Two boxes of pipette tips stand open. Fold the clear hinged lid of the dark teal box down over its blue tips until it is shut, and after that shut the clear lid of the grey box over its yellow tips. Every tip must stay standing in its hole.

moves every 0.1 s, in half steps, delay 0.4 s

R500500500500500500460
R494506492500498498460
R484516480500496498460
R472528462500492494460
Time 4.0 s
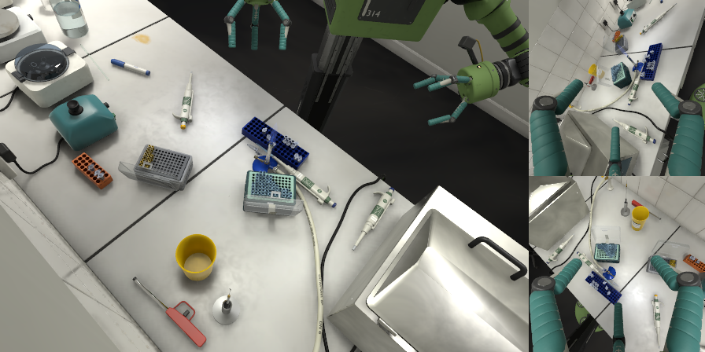C559 R511617395506576435414471458102e473602485 L611634387411543486497525597102e711640435

R461538446500488492460
R453550429498484488460
R449558417498482486462
R453562407498478484500
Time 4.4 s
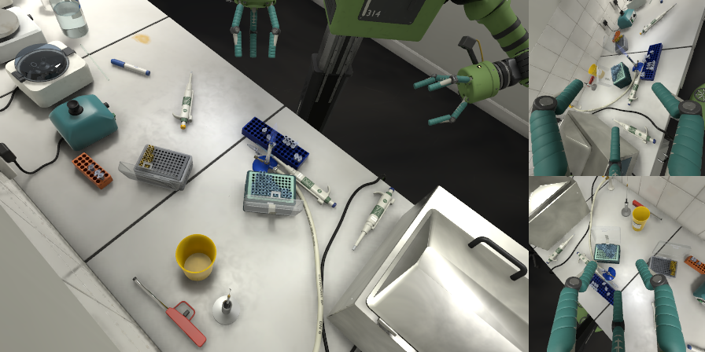C559 R510618393507576435414471457056e473602485 L611634387411543486496525597102e711640435

R457564401498476482500
R467566398496476482500
R475568396496476482500
R487568394496476482500
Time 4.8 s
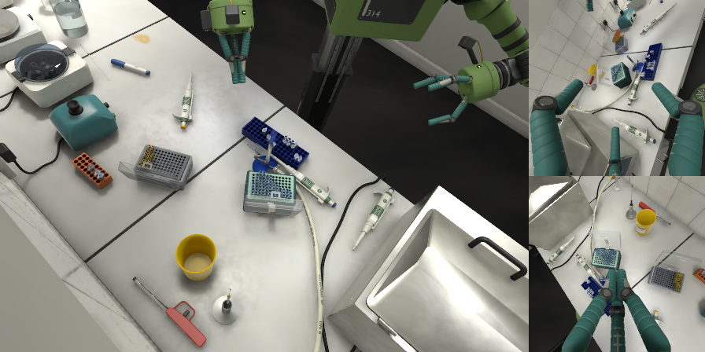C559 R502627380520575436417478449002e472602483 L611634387411543486496525597102e711640435

R497570394498474480500
R511572396498474480500
R523574400496476482500
R537576406496476484500
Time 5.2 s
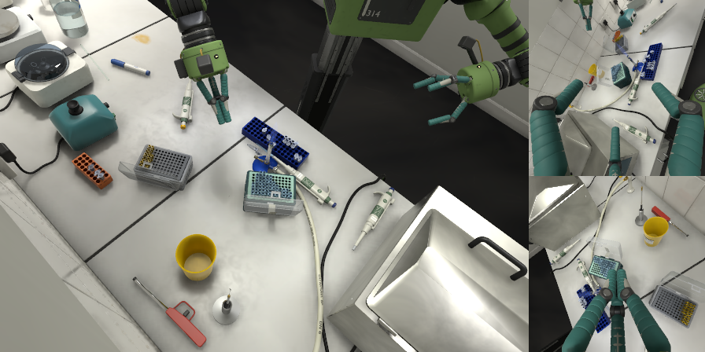C559 R496639362538571440424486436002e470604468 L611634387411543486496525597102e711640435

R549574415496478484500
R555570427498480486500
R555562441498484488500
R547550457498488490500e543528435
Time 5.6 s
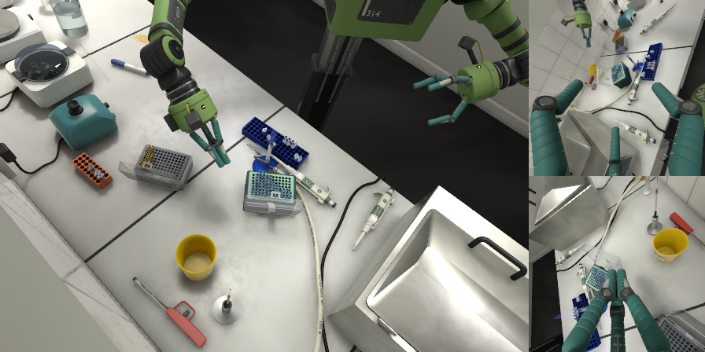C559 R498651344555565447434494425002e472609447 L611634387411543486496525597102e711640435

R536536470e531518454
R524522482500496496500
hold
hold
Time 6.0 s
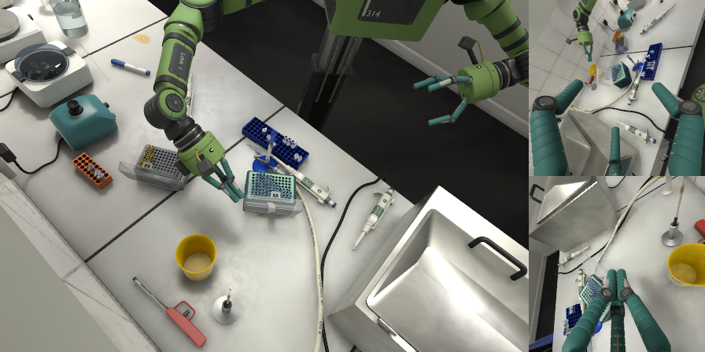C559 R507664332566559453443499418002e480618428 L611634387411543486496525597102e711640435

hold
R502502498
R512508486
R526518474
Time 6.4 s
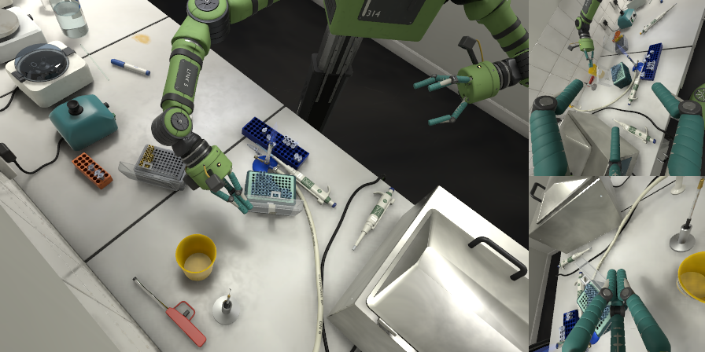C559 R511667329569557455445500416002e485620422 L611634387411543486496525597102e711640435

R540530462
R549540457
R548542465
R542536479
R530522502
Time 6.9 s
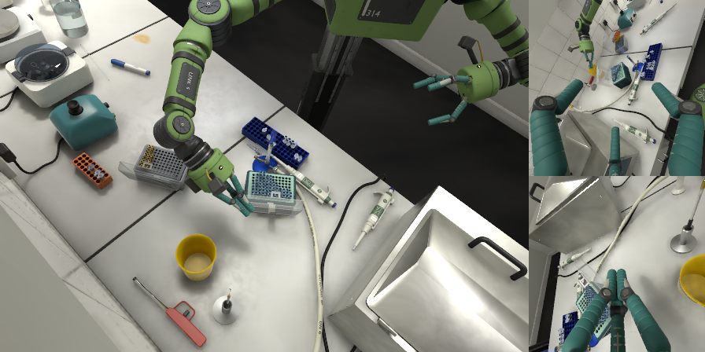C559 R513669327569557455445500416002e487621419 L611634387411543486496525597102e711640435

R518508522
R508494534
R504484538
R504478540
